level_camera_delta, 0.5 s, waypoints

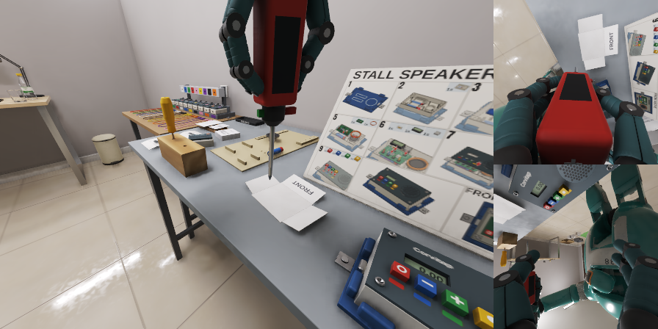R 226 64 48, -82 57 -7, 8 -1 -100, 111, tips 0 -65 145, 12 64 146, -12 64 146. L 34 1 215, 2 100 1, 95 -2 30, 35, tips 0 26 145, 12 -27 146, -12 -27 146. Base. Head 35 28. Camera 246, 0 47 88, 100 0 0

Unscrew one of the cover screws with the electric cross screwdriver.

R500501500500500500501t500500500i500501500m500501500 L595503395499523499485t500464482i500532487m500532487
